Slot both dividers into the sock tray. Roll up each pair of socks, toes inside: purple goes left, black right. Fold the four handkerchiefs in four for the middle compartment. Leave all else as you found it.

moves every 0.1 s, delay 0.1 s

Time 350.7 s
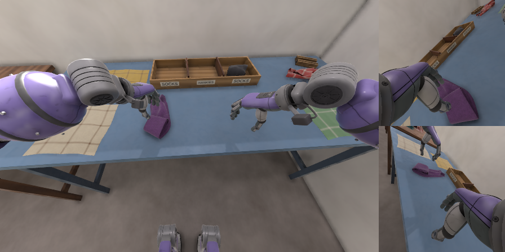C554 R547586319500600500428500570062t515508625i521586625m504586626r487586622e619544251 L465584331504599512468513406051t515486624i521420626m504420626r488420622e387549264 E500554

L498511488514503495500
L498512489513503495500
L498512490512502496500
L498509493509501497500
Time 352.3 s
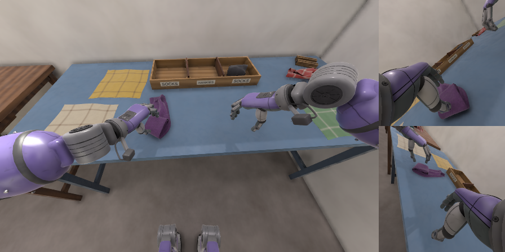C554 R547586319500600500428500570062t515508625i521586625m504586626r487586622e619544251 L464596324516591539464542417052t515486624i521420626m504420626r488419622e381553248 E500554

L499520498500502499500
L500515499500502499500
L500510499
L500505499
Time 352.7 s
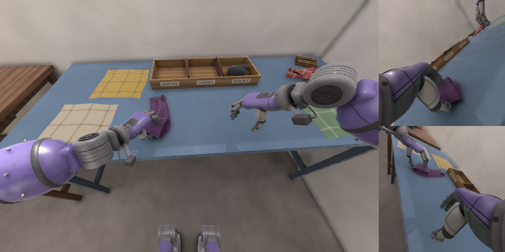C554 R547586319500600500428500570062t515508625i521586625m504586626r487586622e619544251 L464604323518590538461543418052t515486624i521420626m504420626r488419622e382555247 E500554

hold
hold
L500501501499500501500t500497500i500501500m500501500r500505500
Lt501493499i500504499m500503499r500506500
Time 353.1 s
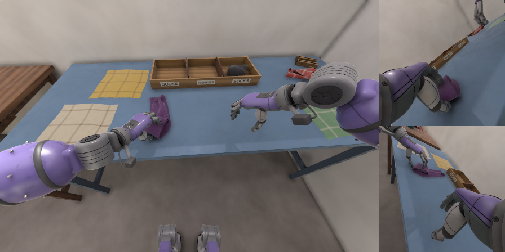C554 R547586319500600500428500570062t515508625i521586625m504586626r487586622e619544251 L464604323518591538461543418051t515486624i521420626m504420626r488419622e382555247 E500554

L500501501t501488498i500507499m500504499
L501500501499500500500t501489498i500506499m500504499r500503500
L501500501t500488498i499508499m500505499r500503500
Lt500490499i499507500m500505500r500504500
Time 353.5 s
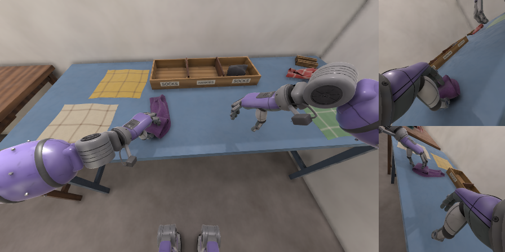C554 R547586319500600500428500570062t515508625i521586625m504586626r487586622e619544251 L464605324518591537461541417034t516474623i521427624m504424625r488426622e382555248 E500554

L500500501499500501500t500492499i500506500m500505500r500504500
L501500502t500494499i500505500m500505500r500505500
L501501502t500494499i500505499m500506499r500505500
L500501501499500500500t500495499i500505499r500505500
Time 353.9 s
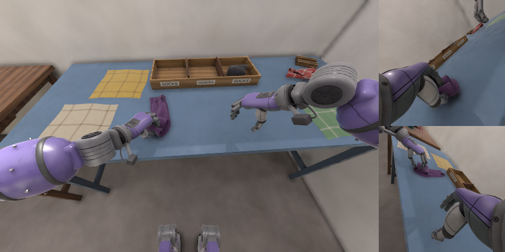C554 R547586319500600500428500570062t515508625i521586625m504586626r487586622e619544251 L464605324517592536461540417017t516464621i521435624m504431624r488431622e383556249 E500554

Lt500495499i500504499m500504499r500504500
L500500501499500501500i500504499m500504500r500504500
L500501501t500497499
Lt500497499i500504499r500502499
